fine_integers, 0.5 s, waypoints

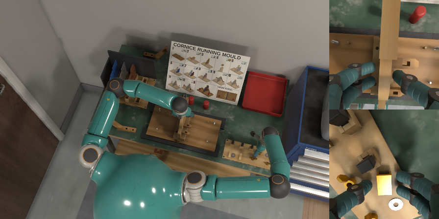R 412 -505 27, 0 0 -100, 90 -44 0, 34, tips 0 -26 146, 12 25 147, -12 25 146. L 442 -84 177, 27 0 -96, 2 -100 1, 23, tips 0 21 145, 12 -20 146, -12 -20 147. Base. Camera -263 -248 1718, 41 15 -90, 28 -96 -3
41194,-50480,2738,26636,16637,-75,3368,0,-2583,14562,1152,2497,14662,-1152,2492,14649,44164,-8413,17716,31091,308,4209,2333,0,2056,14525,1152,-1980,14633,-1152,-1993,14654,0,0,0

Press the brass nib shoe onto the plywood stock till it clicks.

41189,-50461,2485,26633,16633,-61,2461,0,-2083,14560,1152,1990,14653,-1151,1992,14649,43867,-8383,18820,31092,307,4209,2357,0,2068,14523,1151,-1993,14628,-1151,-2005,14649,-5,-6,0
